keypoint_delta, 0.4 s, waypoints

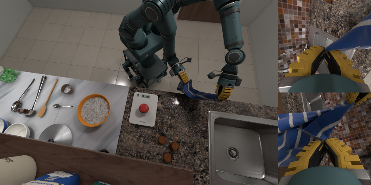R 265 713 325, 48 19 -85, -13 -95 -28, 0. L 392 614 190, -13 63 -76, 9 78 62, 0. Camera 840, -3 94 34, 100 3 0

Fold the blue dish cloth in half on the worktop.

R432452472548510543549521540 L511476529494503505493511510
